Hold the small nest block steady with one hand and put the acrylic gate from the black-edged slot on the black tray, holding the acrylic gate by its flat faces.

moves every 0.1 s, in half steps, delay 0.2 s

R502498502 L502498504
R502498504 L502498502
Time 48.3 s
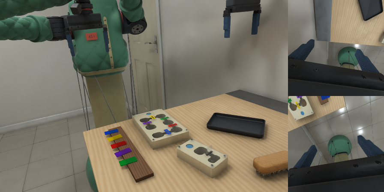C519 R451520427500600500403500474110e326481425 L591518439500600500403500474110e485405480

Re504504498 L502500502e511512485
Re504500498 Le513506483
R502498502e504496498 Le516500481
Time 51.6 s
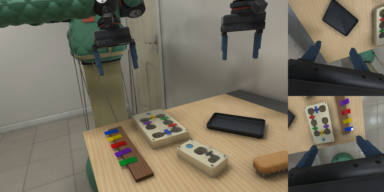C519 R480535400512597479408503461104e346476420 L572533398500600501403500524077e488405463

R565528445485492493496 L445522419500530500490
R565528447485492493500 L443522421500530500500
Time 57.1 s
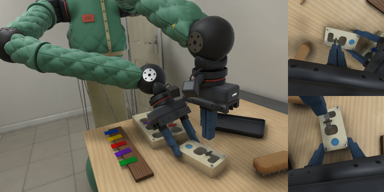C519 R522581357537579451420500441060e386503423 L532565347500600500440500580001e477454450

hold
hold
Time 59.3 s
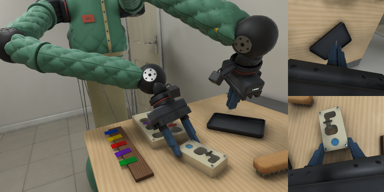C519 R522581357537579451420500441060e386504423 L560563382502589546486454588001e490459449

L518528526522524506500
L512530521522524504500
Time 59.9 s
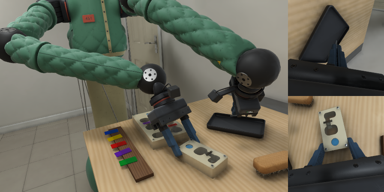C519 R522581357537579451420500441060e386504423 L566572389512575565511434574001e495473449

L499512506502502500500
L500508504
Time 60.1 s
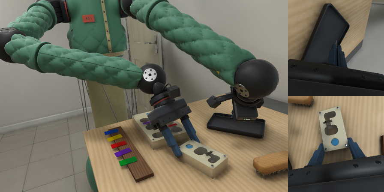C519 R522581357537579451420500441060e386504423 L567576390515571569516430569001e497479450

L497506506
L498500504
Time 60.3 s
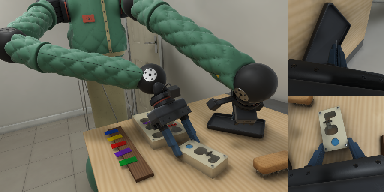C519 R522581357537579451420500441060e386504423 L567577390516571569516429569001e497480450

hold
hold
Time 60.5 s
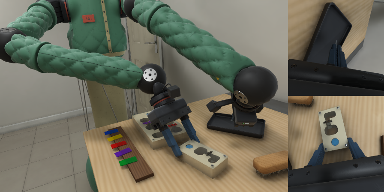C519 R522581357537579451420500441060e386504423 L567578390516571569516429569001e497481450

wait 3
L497494506
hold
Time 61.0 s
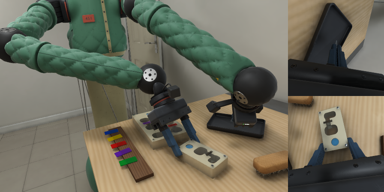C519 R522581357537579451420500441060e386504423 L567578390516571569516429569001e497481450

hold
L498496504
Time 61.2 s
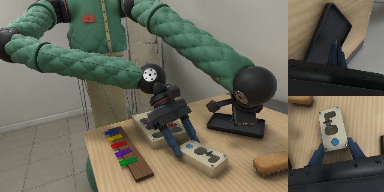C519 R522581357537579451420500441060e386504423 L567577390516571569516429569001e497480450

hold
R500498502498498500520 L498496504500500500536
hold
R498498502500500500500
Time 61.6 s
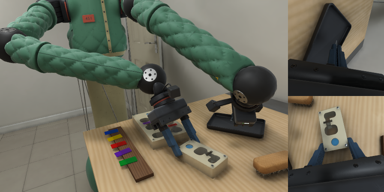C519 R522581357537579451420500440060e386504423 L567577390516571569516429569001e497480450

hold
R500494504
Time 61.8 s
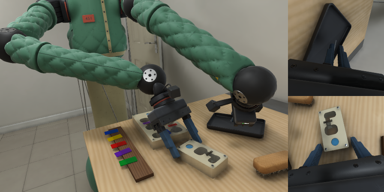C519 R523581357537579451420500440080e386504423 L567577390516571569516429569033e497480450

R497490506 L496496498
R496484506 L495496492
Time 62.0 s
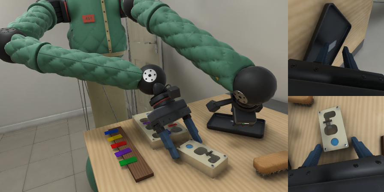C519 R522581357537579451420500440080e386504423 L567577390516571569516429569037e497480450

R493472509 L493496485
R493460515500500500503 L494494481
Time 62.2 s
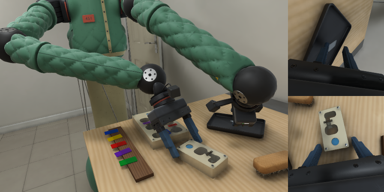C519 R522580357537579451420500440080e385503423 L567577390516571569516429569037e497481450

R489446517 L493482487
R486436519500500500506 L495468492
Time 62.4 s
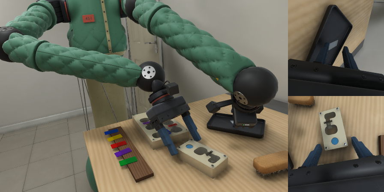C519 R522578358537579451420500440080e384502423 L566577388516571569516429569037e499482450

R486430519 L493442491
R486428519500500500504 L493418491498500500521
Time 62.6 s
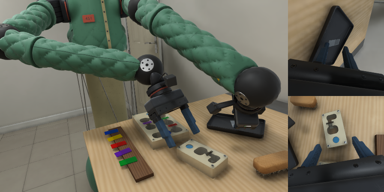C519 R521573359537579451420500440083e381499422 L566576385516571569516429569037e500483451

R487434517 L495408494
R491438513500500500504 L496412498500500500540
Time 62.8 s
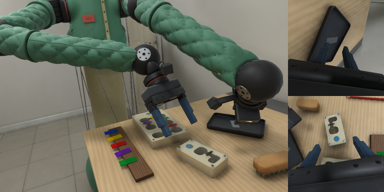C519 R519563362537579450420500440091e377493420 L566568384516571569516429569037e498477450

R495454510 L498428498500500502524
R497472508 L500450500
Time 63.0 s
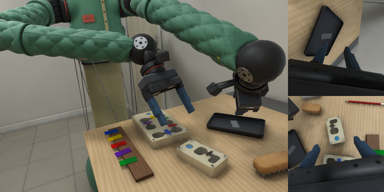C519 R518558363537579450420500440091e376491420 L565561383516571568516430569056e496473449

R498486504 L502474502
L500490504
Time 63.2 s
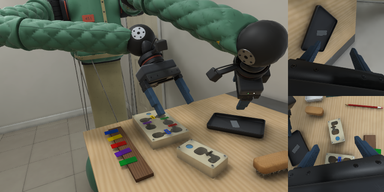C519 R517553364537579450420500440095e375489419 L565553382516571568516430569080e495469449

hold
hold
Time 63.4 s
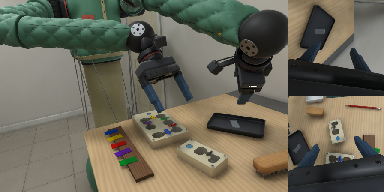C519 R517551364537579451420500440095e374488419 L565550382515571568516430569080e494467449

hold
hold
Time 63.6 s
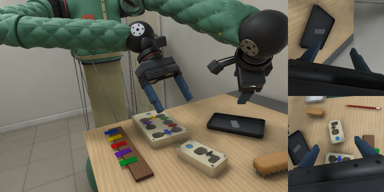C519 R517552364537579451420500440095e374488419 L565550382515571568516430569080e494467449

hold
hold
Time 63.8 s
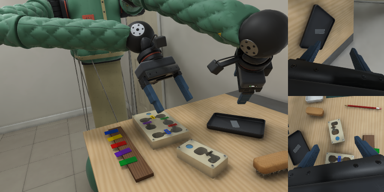C519 R517552364537579451420500440095e374488419 L565550382515571568516430569080e494467449

hold
hold
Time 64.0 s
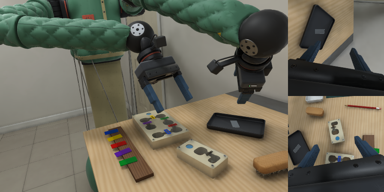C519 R517551364537579451420500440095e374488419 L565550382515571568516430569080e494467449

hold
hold
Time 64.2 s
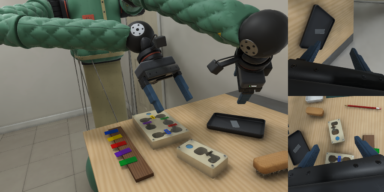C519 R517552364537579451420500440095e374488419 L565550382515571568516430569080e494467449

hold
hold
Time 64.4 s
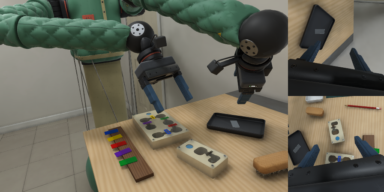C519 R517552364537579451420500440095e374488419 L565550382515571569516430569080e494467449

done
